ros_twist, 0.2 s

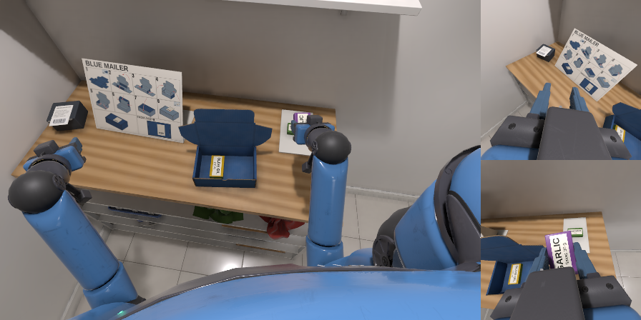R 497 -320 301, 77 -18 -61, -23 -97 0, 49. L 539 328 362, 84 18 -50, 21 -98 0, 40. Base. Camera 96 -17 861, 50 -13 -85, -25 -97 0

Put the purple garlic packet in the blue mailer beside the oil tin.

right_twist: {linear: {x: -0.041, y: 0.203, z: -0.182}, angular: {x: 0.10, y: 0.41, z: -0.05}}
right_gripper: {position: 0.047}
left_twist: {linear: {x: 0.000, y: 0.000, z: 0.000}, angular: {x: 0.00, y: 0.00, z: 0.00}}
left_gripper: {position: 0.040}
cmd_vel: {linear: {x: 0.000, y: 0.000}, angular: {z: 0.00}}
